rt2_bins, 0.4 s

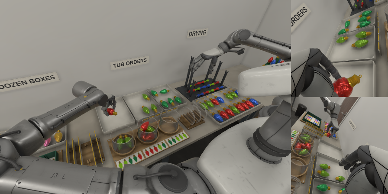R 518 -312 315, 7 16 -99, 38 91 17, 104, tips 9 -10 133, 25 112 135, 7 113 135, -11 113 131. L 607 248 145, 1 1 -100, -61 79 0, 22, tips 14 -25 134, 17 -77 135, 7 -48 68, -11 -47 60. Base. Camera 31 328 685, 69 -37 -62, -46 -89 2

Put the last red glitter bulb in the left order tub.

0 128 128 128 128 128 128 0 128 128 128 128 128 128 128 128 128 128 128 128 105 126 137 127 128 33 240 128 128 128 128 128 128 128 128 128 128 128 128 128 128 128
